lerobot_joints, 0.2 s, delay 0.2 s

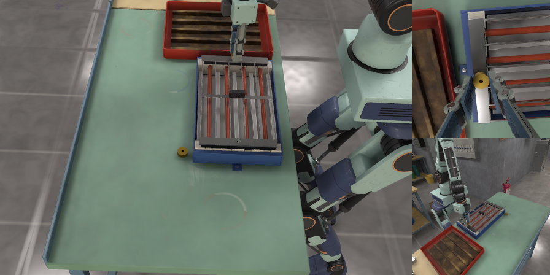R joints -4 22 -24 129 17 31 136, 379 -105 79, 0 0 -100, -19 98 0, 25. Torso joints 330. Base. Camera 476 982 941, -2 -66 -75, -100 -2 4
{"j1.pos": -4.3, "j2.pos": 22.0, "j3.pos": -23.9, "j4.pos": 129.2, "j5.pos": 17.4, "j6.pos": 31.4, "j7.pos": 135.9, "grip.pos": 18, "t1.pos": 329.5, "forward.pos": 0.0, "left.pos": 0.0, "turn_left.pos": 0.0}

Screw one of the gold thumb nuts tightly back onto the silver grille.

{"j1.pos": -10.2, "j2.pos": 23.4, "j3.pos": -30.3, "j4.pos": 129.2, "j5.pos": 21.7, "j6.pos": 32.2, "j7.pos": 156.6, "grip.pos": 28, "t1.pos": 329.5, "forward.pos": -0.1, "left.pos": 0.1, "turn_left.pos": 0.0}
